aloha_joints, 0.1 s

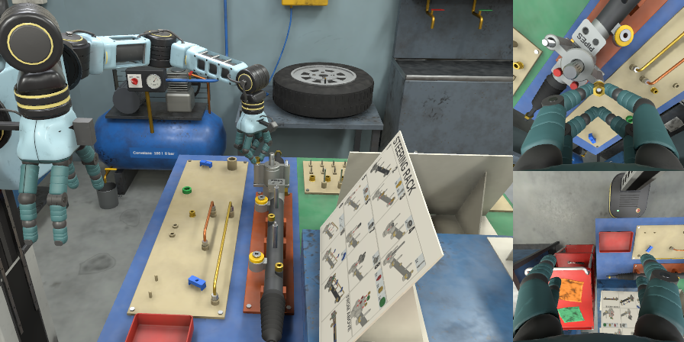R joints 30 120 -4 123 -52 97 116, 308 -361 411, 0 0 -100, 0 100 0, 112, tips 19 -66 131, 19 66 131, -19 66 131, -19 -66 131. L joints 78 58 -87 89 -96 83 -105, 509 322 150, 0 -1 -100, -72 -69 0, 9, tips 19 13 131, 19 -12 131, -19 -6 128, -19 5 128. Torso joints 864. Base. Camera 594 -893 757, -5 88 -47, 100 6 0
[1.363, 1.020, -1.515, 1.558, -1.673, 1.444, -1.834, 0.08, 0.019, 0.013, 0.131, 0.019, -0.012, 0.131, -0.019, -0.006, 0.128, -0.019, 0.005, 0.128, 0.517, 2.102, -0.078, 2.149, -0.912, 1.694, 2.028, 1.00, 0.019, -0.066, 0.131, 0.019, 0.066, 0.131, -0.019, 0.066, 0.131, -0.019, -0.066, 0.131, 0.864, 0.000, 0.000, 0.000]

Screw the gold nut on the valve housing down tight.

[1.366, 1.011, -1.515, 1.529, -1.669, 1.447, -2.142, 0.00, 0.018, -0.004, 0.123, 0.019, 0.012, 0.118, -0.019, 0.012, 0.118, -0.019, -0.012, 0.119, 0.516, 2.103, -0.076, 2.150, -0.911, 1.693, 2.030, 1.00, 0.019, -0.066, 0.131, 0.019, 0.066, 0.131, -0.019, 0.066, 0.131, -0.019, -0.066, 0.131, 0.864, 0.000, 0.000, 0.000]
